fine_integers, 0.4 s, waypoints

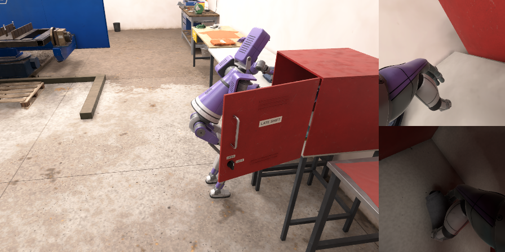R 660 -257 809, -26 -27 -93, 96 0 -27, 71, tips 15 7 124, 21 94 124, 4 91 125, -13 87 121. L 519 191 928, 34 -6 -94, -93 14 -34, 47, tips 15 -16 124, 21 -78 125, 4 -78 125, -12 -78 122. Base. Camera -528 -1834 1742, 12 86 -50, 99 -14 0
66007,-25707,80928,21341,22238,-5993,7052,1512,734,12422,2107,9435,12443,408,9137,12468,-1259,8738,12149,51929,19140,92772,-18885,21887,-3931,4671,1517,-1599,12441,2100,-7756,12530,363,-7783,12536,-1249,-7824,12200,0,0,0

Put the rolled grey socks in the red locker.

66226,-25709,81117,21299,22144,-5825,7633,1512,208,12422,2108,9310,12531,408,9143,12502,-1259,9242,12149,51937,19135,92765,-18884,21888,-3929,4644,1511,-1580,12440,2097,-7682,12530,366,-7701,12532,-1246,-7753,12202,-10,0,0
